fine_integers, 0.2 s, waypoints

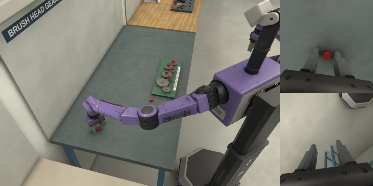R 363 -490 181, 0 0 -100, -9 100 0, 50. L 396 713 14, 0 0 -100, -5 100 0, 40. Base. Camera -385 858 1063, 62 -34 -71, -50 -87 -1
36267,-49021,18104,-1381,31355,2,5002,39561,71279,1413,774,-31385,16,4003,0,0,0

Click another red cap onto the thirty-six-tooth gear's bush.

36278,-49132,18105,-1380,31353,10,5002,39560,71295,1407,879,-31394,20,4003,-2,4,-2
